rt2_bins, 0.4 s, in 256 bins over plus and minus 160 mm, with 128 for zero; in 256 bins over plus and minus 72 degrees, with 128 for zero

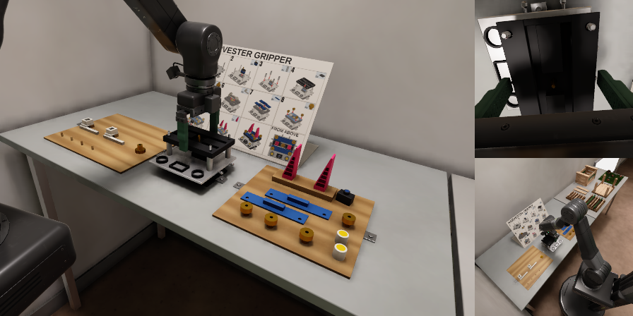R 510 -198 82, 0 0 -100, 98 -22 0, 110. Base. Camera -116 -477 399, 85 24 -47, 31 -95 7

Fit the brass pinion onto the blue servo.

0 128 129 135 128 128 128 93 128 128 128
